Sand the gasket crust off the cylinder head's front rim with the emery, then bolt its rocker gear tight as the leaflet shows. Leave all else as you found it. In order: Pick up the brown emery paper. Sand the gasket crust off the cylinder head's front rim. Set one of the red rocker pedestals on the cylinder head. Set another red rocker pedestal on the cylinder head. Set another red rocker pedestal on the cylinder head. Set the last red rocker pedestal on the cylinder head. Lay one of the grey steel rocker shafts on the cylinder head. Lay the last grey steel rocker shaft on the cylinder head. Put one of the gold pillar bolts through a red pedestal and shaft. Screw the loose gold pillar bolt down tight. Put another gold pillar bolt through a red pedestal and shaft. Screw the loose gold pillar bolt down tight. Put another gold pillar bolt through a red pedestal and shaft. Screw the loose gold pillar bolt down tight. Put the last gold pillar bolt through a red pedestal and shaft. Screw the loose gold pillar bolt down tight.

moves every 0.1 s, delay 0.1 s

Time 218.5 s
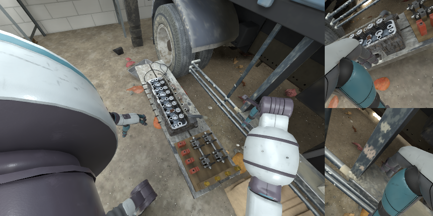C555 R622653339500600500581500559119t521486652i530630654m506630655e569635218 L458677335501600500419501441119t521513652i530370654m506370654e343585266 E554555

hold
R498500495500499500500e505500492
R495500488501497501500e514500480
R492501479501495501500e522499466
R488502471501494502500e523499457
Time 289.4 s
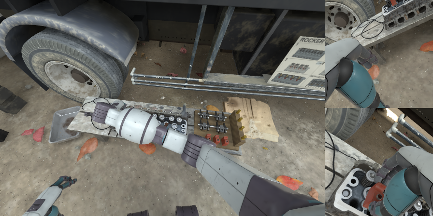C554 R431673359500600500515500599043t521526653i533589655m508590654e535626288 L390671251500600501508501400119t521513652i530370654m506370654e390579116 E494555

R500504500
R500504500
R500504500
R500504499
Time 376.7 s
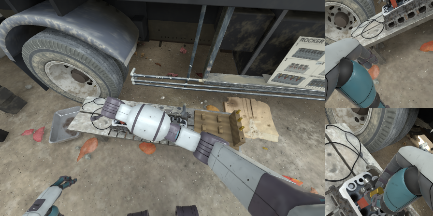C554 R432664355500600500469500595005t523541652i524577654m509556587e548627290 L390672251500600501508501400119t521513652i530370654m506370654e390579116 E494555

Rt487504500i511496500
Rt487507500i512493500
Rt492508500i507492499
Rt500509500i501492499
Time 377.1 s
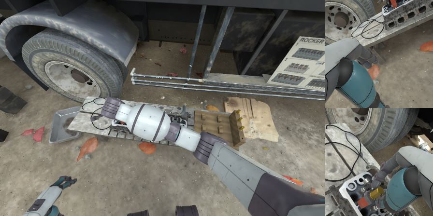C554 R432664355500600500469500595000t509544652i536573654m509556587e548627290 L390672251500600501508501400119t521513652i530370654m506370654e390579116 E494555

Rt506510499i496491498
Rt509509499i495491498
Rt509505499i496494498
Rt509505499
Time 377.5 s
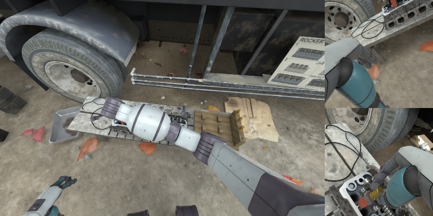C554 R432664355500600500469500595000t510549653i534569654m509556587e548627290 L390672251500600501508501400119t521513652i530370654m506370654e390579116 E494555

Rt509505499i496494498
Rt510506498i496494497
Rt511506498i495494497
Rt511507497i495493496
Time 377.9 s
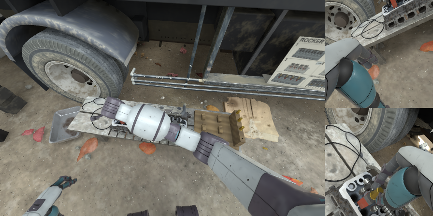C554 R432664356500600500469500595000t513546653i531571655m509556587e548627290 L390672251500600501508501400119t521513652i530370654m506370654e390579116 E494555

Rt511508497i495492497
Rt510509497
Rt509510497
Rt504499499i499500499
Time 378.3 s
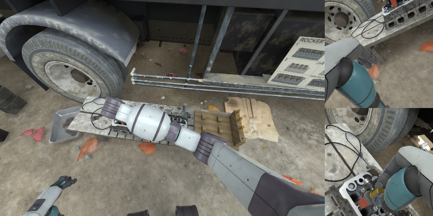C554 R432664356500600500469500595001t520544653i525575655m509556587e548627290 L390672251500600501508501400119t521513652i530370654m506370654e390579116 E494555

Rt502496499i499503499
hold
Rt495498500i504501499
R500500500t489502500i509498500
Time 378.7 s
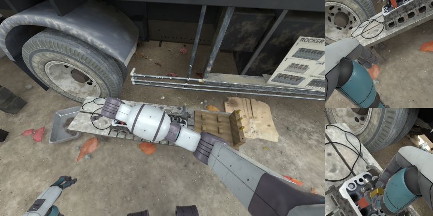C554 R432664355500600500469500595006t522540652i524577654m509556587e548627290 L390672251500600501508501400119t521513652i530370654m506370654e390579116 E494555

Rt486506500i513494500
Rt489508500i510492500
Rt497508500i504492499
Rt504509500i497491499
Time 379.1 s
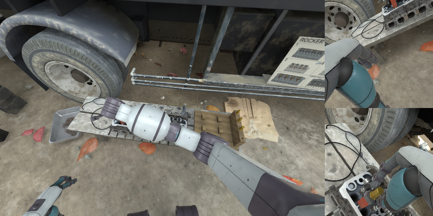C554 R432664355500600500469500595000t508546652i537571654m509556587e548627290 L390672251500600501508501400119t521513652i530370654m506370654e390579116 E494555

Rt509510499i495491498
Rt509506500i495494499
hold
Rt509505499
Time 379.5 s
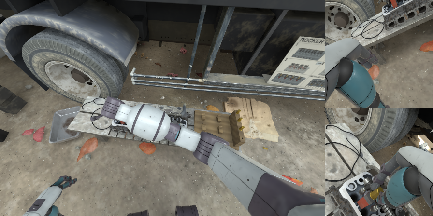C554 R432664355500600500469500595000t510549653i534569655m509556587e548627290 L390672251500600501508501400119t521513652i530370654m506370654e390579116 E494555

Rt509506498i496494497
Rt510506497i495494496
Rt511507497i495493496
Rt511508497i495492496
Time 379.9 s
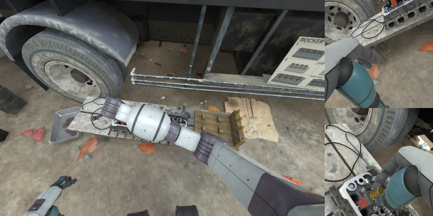C554 R432664356500600500469500595000t514546653i530572655m509556587e548627290 L390672251500600501508501400119t521513652i530370654m506370654e390579116 E494555

Rt511509497i497491497
hold
Rt505500500i499499500
Rt503497499i499502499
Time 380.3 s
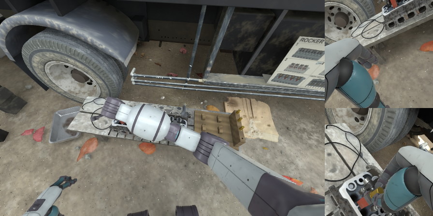C554 R432664356500600500469500595001t521544653i525575655m509556587e548627290 L390672251500600501508501400119t521513652i530370654m506370654e390579116 E494555

Rt502496499i499503499
Rt497497499i502502499
Rt491500500i507499500
Rt487505500i512495500
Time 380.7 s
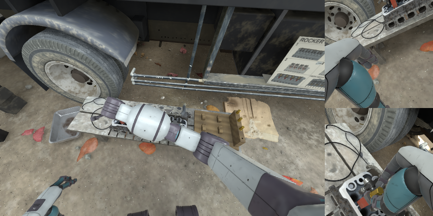C554 R432664355500600500469500595007t521540652i525578654m509556587e548627290 L390672251500600501508501400119t521513652i530370654m506370654e390579116 E494555

Rt487508500i512493500
Rt493508500i506492500
Rt501509500i500492499
Rt507510499i495490498
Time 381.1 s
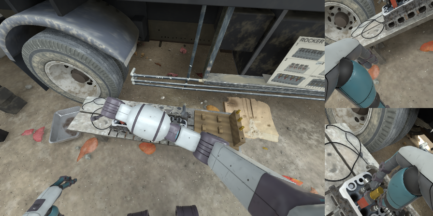C554 R432664355500600500469500595000t508547652i537570654m509556587e548627290 L390672251500600501508501400119t521513652i530370654m506370654e390579116 E494555

Rt509509499i495491497
Rt509505499i496494498
Rt509505499i496495498
Rt510505499
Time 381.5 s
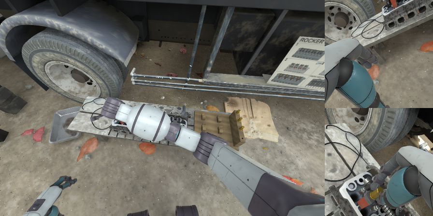C554 R432664356500600500469500595000t510549653i534569654m509556587e548627290 L390672251500600501508501400119t521513652i530370654m506370654e390579116 E494555

Rt510506498i495494497
Rt511506498i495494497
Rt511507497i495493496
Rt511508497i496492496
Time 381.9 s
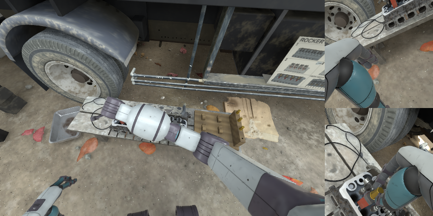C554 R432664356500600500469500595000t515545653i529573655m509556587e548627290 L390672251500600501508501400119t521513652i530370654m506370654e390579116 E494555

Rt510509497i497491497
hold
Rt503498500i499501500
Rt502496499i500503499
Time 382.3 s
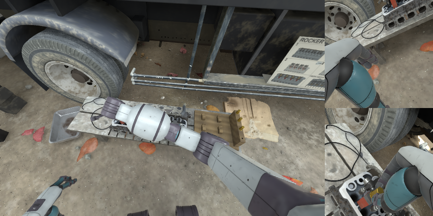C554 R432664356500600500469500595002t522544653i524575655m509556587e548627290 L390672251500600501508501400119t521513652i530370654m506370654e390579116 E494555

Rt500496499i501503499
Rt494499500i506501500
Rt488503500i510497500
Rt486507500i512493500
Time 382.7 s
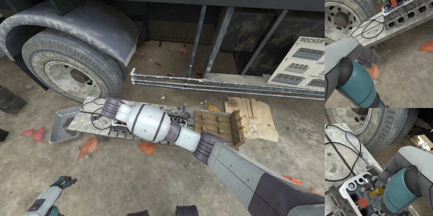C554 R432664355500600500469500595007t519540653i527578654m509556587e548627290 L390672251500600501508501400119t521513652i530370654m506370654e390579116 E494555

Rt490508500i508492500
Rt498508500i502492499
Rt505509499i497491498
Rt509510499i495491498
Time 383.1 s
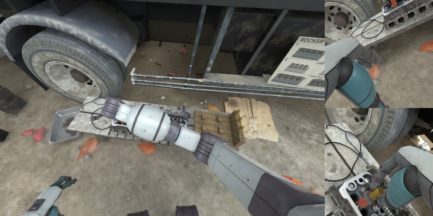C554 R432664355500600500469500595000t508548653i537569654m509556587e548627290 L390672251500600501508501400119t521513652i530370654m506370654e390579116 E494555

Rt509506499i496494498
Rt509505499
Rt509505499i496494498
Rt510505498i496494497
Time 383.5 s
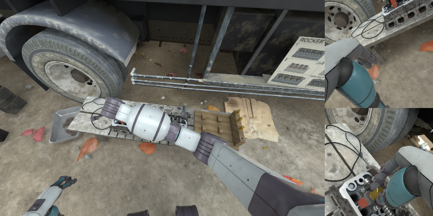C554 R432664356500600500469500595000t511548653i534569654m509556587e548627290 L390672251500600501508501400119t521513652i530370654m506370654e390579116 E494555

Rt511506498i495494497
Rt511507497i495493496
Rt511508497i495492496
Rt510509497i496491497
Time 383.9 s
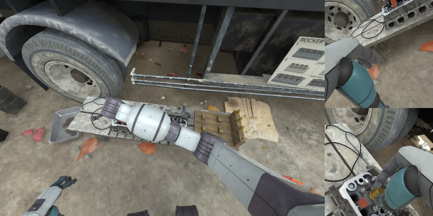C554 R432664356500600500469500595000t516545653i528573655m509556587e548627290 L390672251500600501508501400119t521513652i530370654m506370654e390579116 E494555

Rt509510497
Rt505500500i499500500
Rt503497499i500503499
Rt501496499i500503499
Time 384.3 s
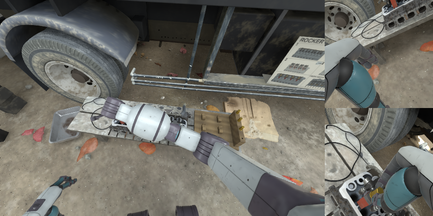C554 R432664356500600500469500595003t522543653i524576655m509556587e548627290 L390672251500600501508501400119t521513652i530370654m506370654e390579116 E494555

Rt496497499i503501499
Rt490501500i509498500
Rt486506500i512495500
Rt488508500i511493500
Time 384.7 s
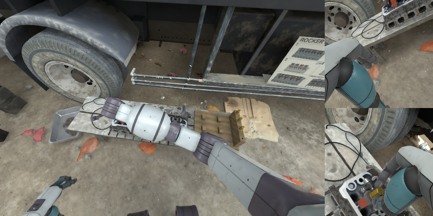C554 R432664356500600500469500595006t516540652i530577654m509556587e548627290 L390672251500600501508501400119t521513652i530370654m506370654e390579116 E494555

Rt495508500i505492499
Rt503509500i499491499
Rt508510499i495490498
Rt509506500i495493499
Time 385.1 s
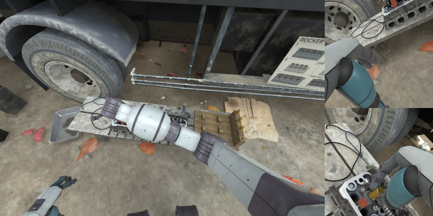C554 R432664355500600500469500595000t509549653i537568654m509556587e548627290 L390672251500600501508501400119t521513652i530370654m506370654e390579116 E494555

R500501500t509505499i496495498
Rt509505499i496495498
Rt510505498i496495497
Rt510506498i495494497
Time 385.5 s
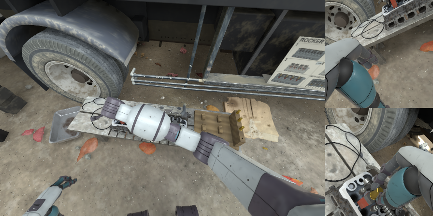C554 R432664356500600500469500595000t511548653i533570655m509556587e548627290 L390672251500600501508501400119t521513652i530370654m506370654e390579116 E494555

Rt511506498i495494497
Rt511507498i495493497
Rt511508497i496492497
hold
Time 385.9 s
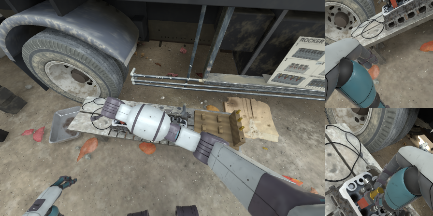C554 R432664356500600500469500595000t517544653i527574655m509556587e548627290 L390672251500600501508501400119t521513652i530370654m506370654e390579116 E494555

Rt505500499i498499499
Rt503498499i499502499
Rt502496499i499503499
Rt499497500i502502500
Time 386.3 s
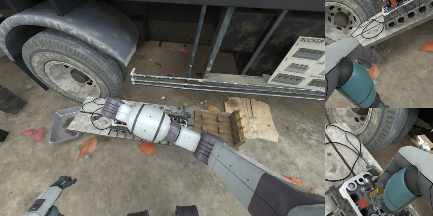C554 R432665355500600500469500595004t522542652i524576654m509556587e548627290 L390672251500600501508501400119t521513652i530370654m506370654e390579116 E494555

Rt493499500i507500500
Rt487504500i511496500
Rt486508500i512493500
Rt491508500i507492499
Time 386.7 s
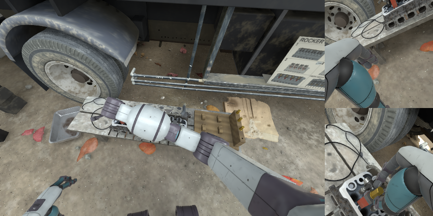C554 R432665355500600500469500595004t513542652i532576654m509556587e548627290 L390672251500600501508501400119t521513652i530370654m506370654e390579116 E494555

Rt500509500i501492499
Rt507509499i496491498
Rt509509499i495491498
Rt509505499i496494498
